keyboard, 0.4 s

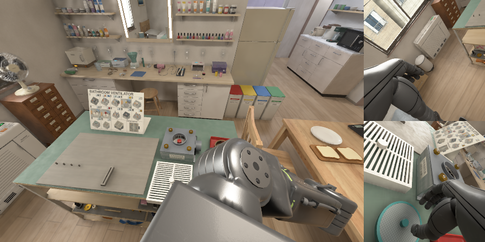R 143 669 405, -1 100 1, -83 -1 56, 36, tips 12 15 104, 20 63 105, 5 64 105, -9 34 55, -18 33 50. L -487 336 -297, 0 100 0, 89 0 -46, 81, tips 13 10 103, 18 -89 104, 3 -90 105, -11 -90 102, -24 -88 86. Base. Head -62 42. Camera 757, 0 67 74, 100 0 0

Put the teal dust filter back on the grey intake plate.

R> f1
